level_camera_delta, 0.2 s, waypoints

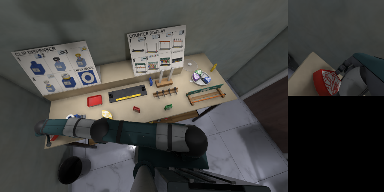R -613 770 130, -1 99 14, -100 0 -7, 41, tips 15 8 125, 15 86 126, 6 44 74. Base. Head 2 62. Camera 804, 0 88 47, 100 0 0

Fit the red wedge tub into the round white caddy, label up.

R500501500501499500499t500502500i500499500m500500500 B500500501 E500496
